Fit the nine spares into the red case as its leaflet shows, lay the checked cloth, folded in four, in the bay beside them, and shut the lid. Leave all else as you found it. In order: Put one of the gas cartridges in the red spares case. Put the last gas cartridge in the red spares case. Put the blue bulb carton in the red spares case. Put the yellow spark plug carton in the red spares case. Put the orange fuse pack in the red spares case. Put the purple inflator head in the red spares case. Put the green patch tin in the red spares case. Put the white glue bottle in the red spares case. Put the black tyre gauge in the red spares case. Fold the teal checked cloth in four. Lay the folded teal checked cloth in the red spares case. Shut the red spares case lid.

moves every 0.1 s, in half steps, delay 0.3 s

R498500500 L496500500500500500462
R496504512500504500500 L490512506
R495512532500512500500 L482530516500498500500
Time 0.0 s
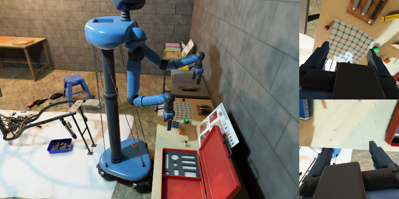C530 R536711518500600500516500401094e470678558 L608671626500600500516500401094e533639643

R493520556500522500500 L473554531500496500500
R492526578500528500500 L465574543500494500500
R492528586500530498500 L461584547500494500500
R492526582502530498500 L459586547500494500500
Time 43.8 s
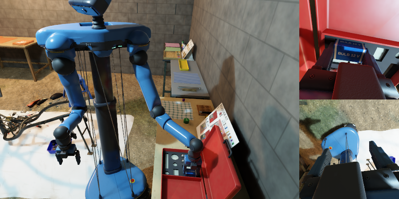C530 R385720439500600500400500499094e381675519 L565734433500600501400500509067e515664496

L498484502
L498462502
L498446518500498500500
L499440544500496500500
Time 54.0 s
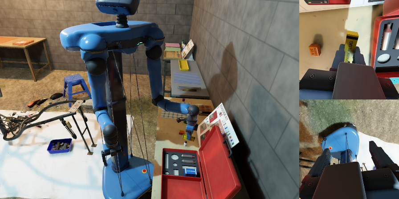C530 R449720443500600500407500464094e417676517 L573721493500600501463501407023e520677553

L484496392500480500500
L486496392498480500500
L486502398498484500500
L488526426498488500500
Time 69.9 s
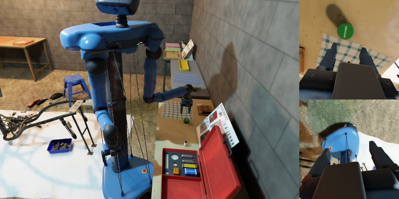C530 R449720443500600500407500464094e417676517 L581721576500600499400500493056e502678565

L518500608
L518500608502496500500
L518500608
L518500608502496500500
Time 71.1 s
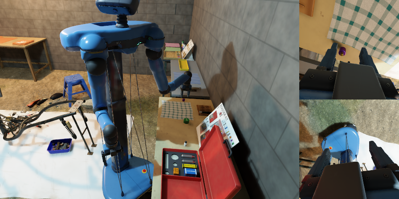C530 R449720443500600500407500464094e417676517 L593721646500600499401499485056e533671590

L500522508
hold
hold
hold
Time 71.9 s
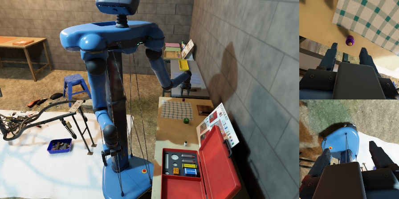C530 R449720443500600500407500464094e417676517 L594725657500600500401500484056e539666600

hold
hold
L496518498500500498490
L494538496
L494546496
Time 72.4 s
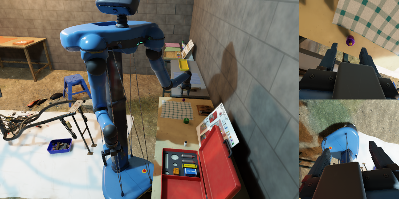C530 R449720443500600500407500464094e417676517 L595725657500600500401500484056e539666600

L498542498
L498536500
L498530502
L498516502
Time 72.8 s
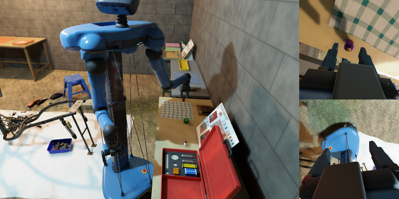C530 R449720443500600500407500464094e417676517 L594734656500600500401500484046e539666599

L500504502
hold
L498500500500500500471
hold
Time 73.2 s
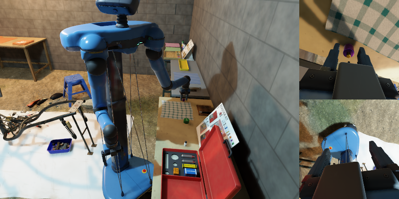C530 R449720443500600500407500464094e417676517 L594738656500600500401500484046e539666600

hold
hold
hold
hold
hold
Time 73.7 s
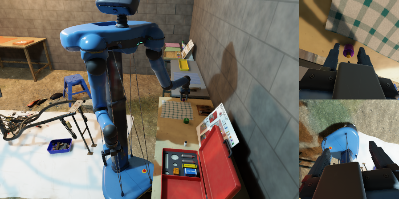C530 R449720443500600500407500464094e417676517 L594738656500600500401500484043e539666600

hold
hold
L500500502500500500490
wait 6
L498476502
L498450498
L496432482
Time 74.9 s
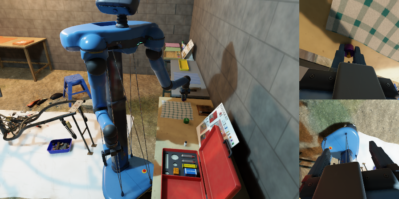C530 R449720443500600500407500464094e417676517 L594738656500600500401500484024e539666600

L493426460498500500500
L493450432
L490484406
L488500392
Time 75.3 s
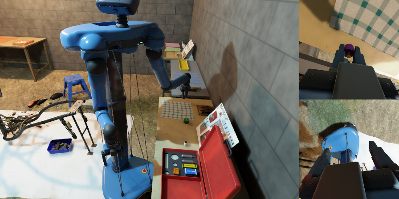C530 R449720443500600500407500464094e417676517 L594728655500600501401501484024e537668597

L488500392
L488500392
L486502392
L484502392
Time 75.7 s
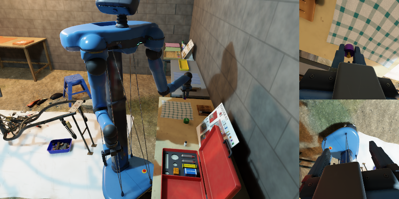C530 R449720443500600500407500464094e417676517 L592722636501600501401501484024e530673585

L484500394
L482500394
L480502394
L478502394
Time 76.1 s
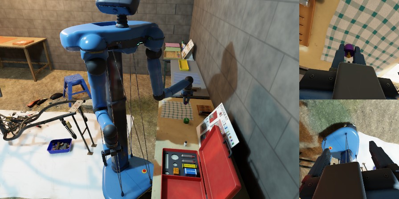C530 R449720443500600500407500464094e417676517 L589721609500600501401500484024e517678571

L476500394
L474500395
L472500397
L470500397
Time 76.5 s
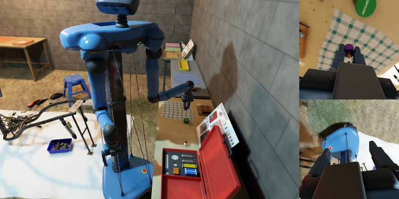C530 R449720443500600500407500464094e417676517 L585721588500600501401500484024e509678567

L468500397
L468502397
L468502397
L468500397
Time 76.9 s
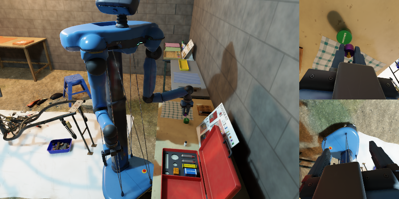C530 R449720443500600500407500464094e417676517 L579721565500600501401501484024e500678566

L468500397
L468500397
L468500397
L468500397
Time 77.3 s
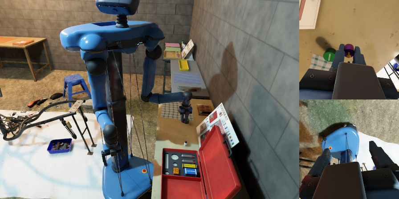C530 R449720443500600500407500464094e417676517 L572721542501600501401501484024e498678570

L468500395
L468500395
L468498397
L468498397
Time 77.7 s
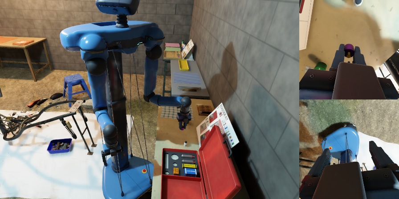C530 R449720443500600500407500464094e417676517 L565721517501600501401501484024e506678568

L468500395
L468500395
L468498395
L468498395
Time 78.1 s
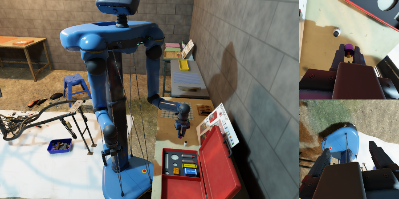C530 R449720443500600500407500464094e417676517 L559720497501600500401501484024e511678561

L468498397
L468498399
L470504403
L477526430
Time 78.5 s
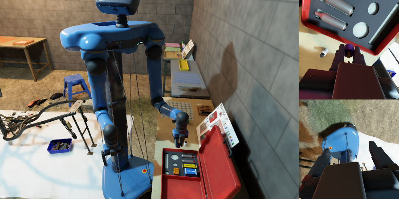C530 R449720443500600500407500464094e417676517 L552720474500600500401500484024e517676546

L485548458
L494550484
L498538498
L500522502
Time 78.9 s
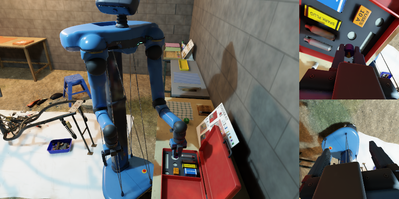C530 R449720443500600500407500464094e417676517 L545723454500600500401500484024e519670530

L500506502
hold
hold
L498500502
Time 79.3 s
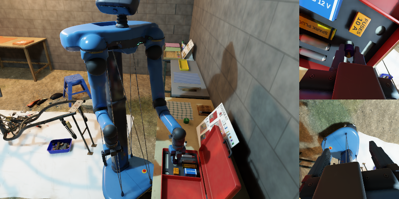C530 R449720443500600500407500464094e417676517 L545731451500600500401500484024e520669529

L500504500494500498500
L500508498488500498500
L500510500486500498500
L498508502488500498500
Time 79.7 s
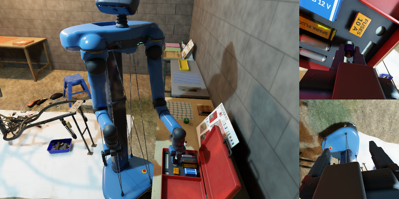C530 R449720443500600500407500464094e417676517 L545731451500600500401500483024e520669529

L498506504494500498500
L498502504
L498504502504500500500
L498508500510500502500
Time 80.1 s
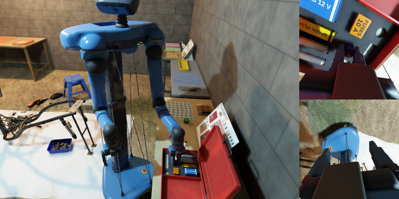C530 R449720443500600500407500464094e417676517 L545733451502600491401500483024e518672533

L500508500514500502500
L500508500514500502500
L498504500508500502500
hold
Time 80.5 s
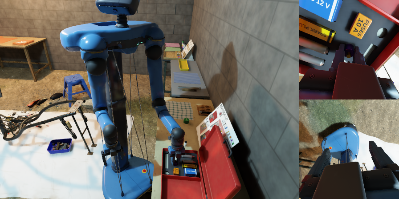C530 R449720443500600500407500464094e417676517 L545735451501600494401500483024e519671532

hold
L498502502500500500510
L498502502500500500508
hold
hold
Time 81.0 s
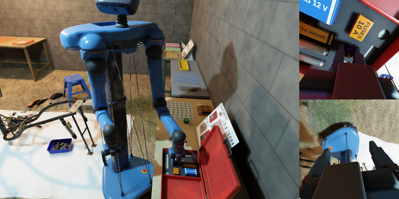C530 R449720443500600500407500464094e417676517 L545736451500600500401500483024e520669527

L500488502
L500466502
L502446512
L509436532500496500500
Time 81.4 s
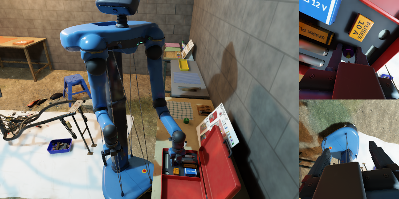C530 R449720443500600500407500464094e417676517 L545736451500600500401500483034e520669527

L517446558500492500500
L526472583500490500500
L532492601500488500536
L534500605502486500500
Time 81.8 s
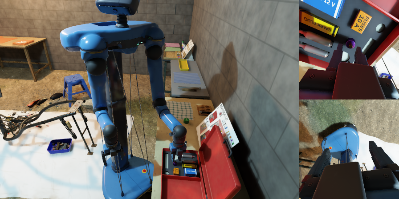C530 R449720443500600500407500464094e417676517 L546726454500600500402500482032e520670530

L534502603502486500500
L534502603500488500500
L532500603500488500500
L532500603502486500500
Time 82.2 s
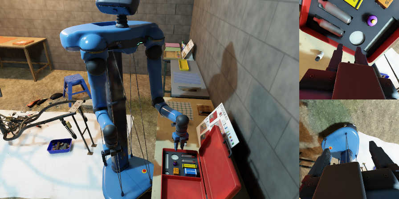C530 R449720443500600500407500464094e417676517 L553722473500600500404500474032e518676546

L532500603502486500500
L534500603502486500500
L534502605502488498500
L532502605500488498500
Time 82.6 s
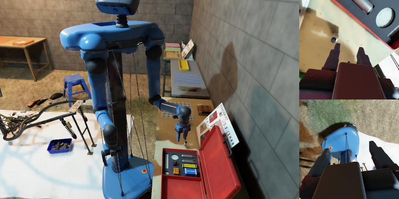C530 R449720443500600500407500464094e417676517 L561722496500600500407500464051e513678560

L532500603500486500500
L534500603502486500500
L534500603502486498500
L534500603502488498500
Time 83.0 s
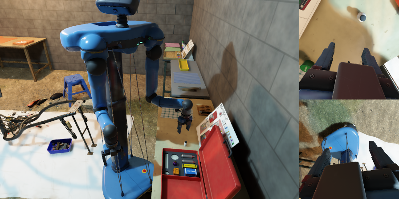C530 R449720443500600500407500464094e417676517 L569722521500600499411499454068e504678569

L534500603502488500500
L534500603502486500500
L534502601502486498500
L532502597502488498500
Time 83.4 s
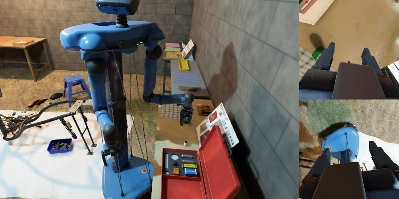C530 R449720443500600500407500464094e417676517 L576721540500600499415500447068e501678569

L524508576502490500500
L513522542
L504524516
L500514506
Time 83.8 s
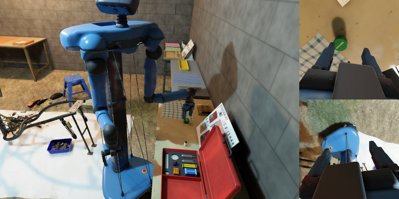C530 R449720443500600500407500464094e417676517 L584722564500600500422500438068e505678566

hold
hold
L498518500
L498536500
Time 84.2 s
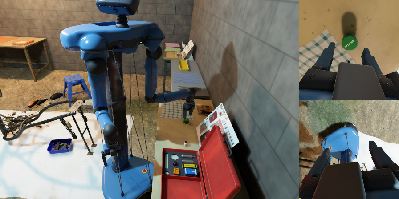C530 R449720443500600500407500464094e417676517 L585725567500600500423500437068e505678566

L498542500498498500500
L498542500
L498536500500500498500
L498526502
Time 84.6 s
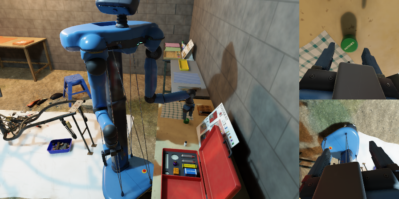C530 R449720443500600500407500464094e417676517 L585729567500600500423500437068e505678566

L498514502
hold
hold
L498500502500500500471
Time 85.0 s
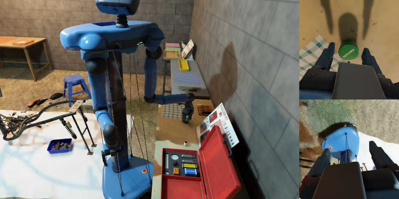C530 R449720443500600500407500464094e417676517 L585737567500600500423500436068e504678566

hold
hold
hold
hold
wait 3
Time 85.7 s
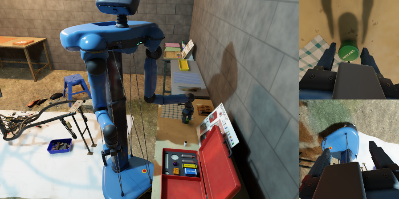C530 R449720443500600500407500464094e417676517 L585738567500600500423500436055e504678566

hold
L498500500500500500490
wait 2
L500500502
hold
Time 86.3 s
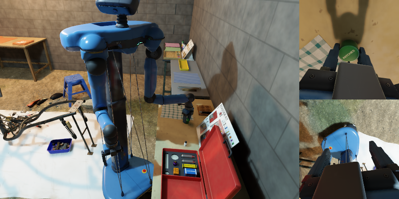C530 R449720443500600500407500464094e417676517 L585738567500600500423500436046e504678566

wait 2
L498478502
L498452500
L494432490
L487424472
L477448444
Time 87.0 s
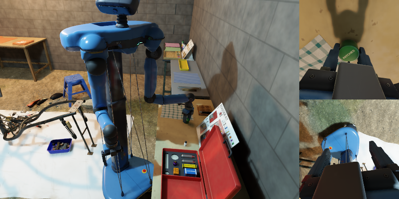C530 R449720443500600500407500464094e417676517 L585736567500600500423500436046e504678566

L466480419
L462496407
L462498405
L462500405
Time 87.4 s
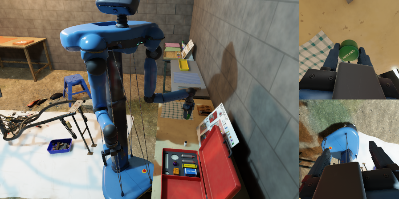C530 R449720443500600500407500464094e417676517 L582722560501600500423501436046e503678567

L462500405
L462498405
L462498405
L462500405
